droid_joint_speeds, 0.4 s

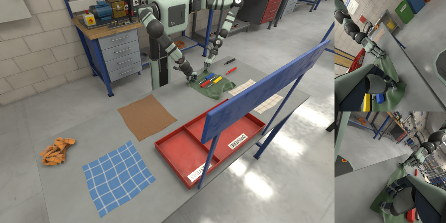R joints 97 23 34 102 4 -13 -113, 391 -60 15, 0 -1 -100, -17 99 -1, 26, tips 13 20 104, 18 58 105, 4 59 105, -11 59 102. L joints 98 49 35 121 7 8 -110, 354 137 30, 0 0 -100, -29 96 0, 0, tips 13 -36 105, 14 -47 106, 6 -38 53, -8 -36 47. Torso joints 837. Base. Camera 1146 -794 770, -57 39 -72, 58 82 -1

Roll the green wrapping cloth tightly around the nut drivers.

[-0.03, -0.01, 0.00, -0.03, -0.01, -0.01, -0.01, 0.67, 0.000, 0.000, 0.000, 0.000, 0.000, 0.000, 0.000, 0.000, 0.000, 0.000, 0.000, 0.000, 0.00, 0.00, 0.00, 0.00, 0.00, 0.00, 0.00, 1.00, 0.000, 0.000, 0.000, 0.000, 0.000, 0.000, 0.000, 0.000, 0.000, 0.000, 0.000, 0.000, 0.000, 0.000, 0.000, 0.000]
